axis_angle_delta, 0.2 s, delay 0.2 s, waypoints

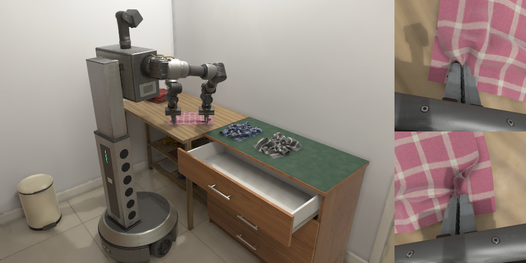R 577 -154 800, 23 21 -95, 65 -76 0, 2. L 422 25 800, 24 20 -95, 65 -76 0, 2. Base. Camera -1018 -1521 1670, 67 61 -41, 67 -74 -2

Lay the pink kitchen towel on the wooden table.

right position: 0.0 0.0 0.0; rotation: 0.03 0.08 1.00 0.5; gripper: 0.0
left position: 0.0 0.0 0.0; rotation: -0.95 0.16 -0.26 0.1; gripper: 0.0
